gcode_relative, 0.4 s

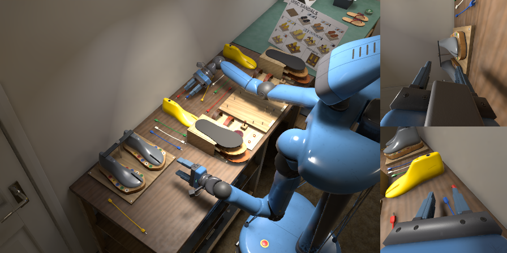R 793 -94 870, 29 83 -48, 94 -33 0, 44. L 489 380 934, 100 0 -9, -8 26 -96, 60. Base. Camera -124 1133 2285, 40 -54 -75, -80 -60 0

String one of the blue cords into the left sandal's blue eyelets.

T1 G91 G1 X2.8 Y5.2 Z-20.5 A-0.3 B0.4 C0.0 S25.8
